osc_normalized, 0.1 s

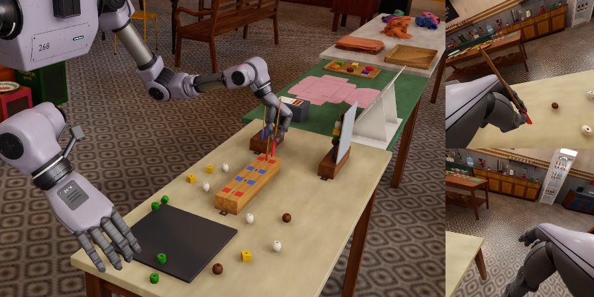R 550 -401 334, 4 37 -93, 97 -23 -6, 96, tips 15 -12 123, 26 105 124, 5 106 125, -16 106 122, -40 102 103. L 550 400 222, 3 -26 -96, -94 -35 7, 0, tips 14 -38 124, 21 -51 126, 5 -44 65, -12 -42 57, -28 -39 52. Base. Camera 1034 -968 857, -40 81 -43, 89 46 6

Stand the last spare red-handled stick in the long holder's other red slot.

[0.000, 0.000, 0.000, 0.000, 0.000, 0.000, -1.00, 0.000, 0.000, 0.000, 0.000, 0.000, 0.000, 0.000, 0.000, 0.000, 0.000, 0.000, 0.000, 0.000, 0.000, 0.000, -0.042, -0.053, -0.050, 0.000, 0.000, 0.021, 0.99, 0.000, 0.000, 0.000, 0.000, 0.000, 0.000, 0.000, 0.000, 0.000, 0.000, 0.000, 0.000, 0.000, 0.000, 0.000, 0.000, 0.000, 0.000]
